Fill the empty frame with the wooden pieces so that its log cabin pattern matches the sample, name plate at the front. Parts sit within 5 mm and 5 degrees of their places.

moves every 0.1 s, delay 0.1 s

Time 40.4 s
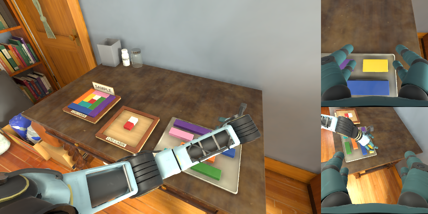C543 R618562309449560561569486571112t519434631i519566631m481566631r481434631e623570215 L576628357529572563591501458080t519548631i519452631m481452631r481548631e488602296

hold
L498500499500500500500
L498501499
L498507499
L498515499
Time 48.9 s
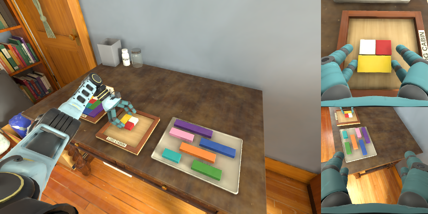C543 R618562308449560561569486571112t519434631i519566631m481566631r481434631e624570214 L460638380562573471458500409081t519549631i519451631m481456632r481544632e430585320

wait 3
Lr500501500
L500499498
hold
hold
L500499498
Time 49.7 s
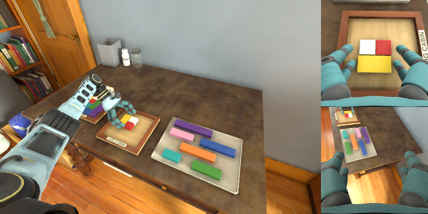C543 R618562308449560561569486571112t519434631i519566631m481566631r481434631e624570214 L461638380562573471458500409081t519549631i519451631m481451631r481549631e430585320

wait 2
L500499498
L500497498500499499500i500501500r500499500
L501486498
L502474497500497500500
L506465494500490501500
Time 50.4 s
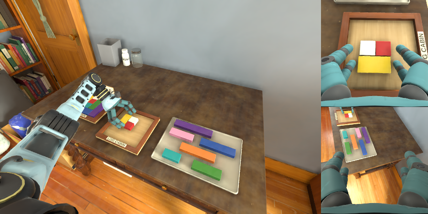C543 R618562308449560561569486571112t519434631i519566631m481566631r481434631e624570214 L461636380563573472458500409081t519549631i519452631m481451631r481549631e429586320

L511463489500483501500
L518468483499478501500
L524475477499476500500e461517463
L529483474499474500500
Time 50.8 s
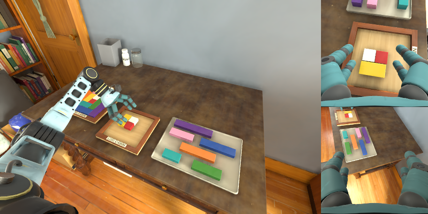C543 R618562308449560561569486572112t519434631i519566631m481566631r481434631e624570214 L464626378565574482474500403081t519549631i519452631m481451631r481548631e420590313

L532490471499474500500
L533495470499474500500
L534497470499474500500
L534498471499474500500
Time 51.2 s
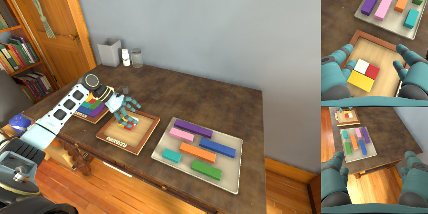C542 R618561305448560561568486572112t519434631i519566631m481566631r481434631e623569211 L473622367566575500501499400081t519549631i519452631m481451631r481548631e409593298

L534499471499474500500
L533499471499474500500
L533499471499474500500
L533499471499474500500
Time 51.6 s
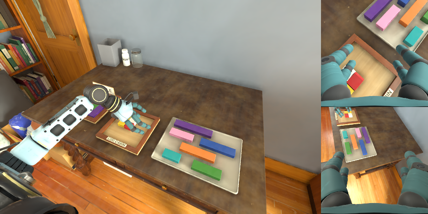C542 R618561305449560561568486572112t519434631i519566631m481566631r481434631e623569212 L483622359563576517528499404081t519549631i519452631m481451631r481548631e404596290

L533499471500474500500
L533499471500474500500
L532498471500474501500
L532498472499473501500
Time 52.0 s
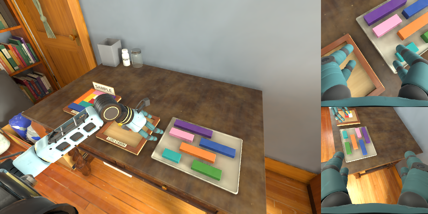C542 R618561305449560561568486572112t519434631i519566631m481566631r481434631e623569212 L493622351555577533553499415081t519549631i519452631m481451631r481548631e405599286

L532498472499473501500
L532498473500473500500
L532499473500473501500
L531501473500473501500
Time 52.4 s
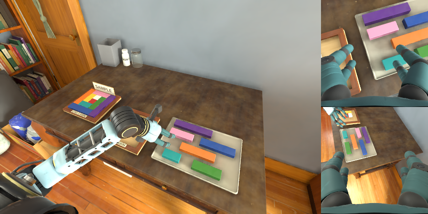C542 R618561305449561561568486572112t519434631i519566631m481566631r481434631e623569212 L503622343542578546575499433081t519549631i519452631m481451631r481548631e414607286

L530504473500474501500
L526510476500478501500
L520515481500483500500
L513514487
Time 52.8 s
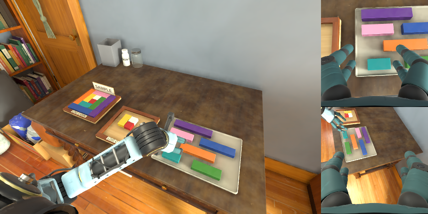C542 R618561305449560561568486572112t519434631i519566631m481566631r481434631e623569212 L510623336530578555588500453081t519549631i519452631m481451631r481548631e429615286

L506509493500495500500
hold
hold
hold
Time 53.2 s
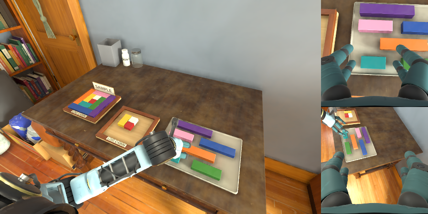C542 R618561305449560561568486572112t519434631i519566631m481566631r481434631e623569212 L514627333524579557592500461081t519549631i519452631m481451631r481548631e434617284

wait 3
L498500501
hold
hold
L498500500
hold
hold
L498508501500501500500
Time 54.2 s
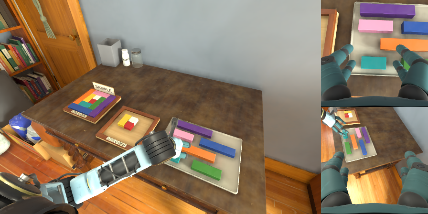C542 R618561305449560561568486572112t519434631i519566631m481566631r481434631e623569212 L513627334524579557592500461081t519549631i519452631m481451631r481548631e433617284

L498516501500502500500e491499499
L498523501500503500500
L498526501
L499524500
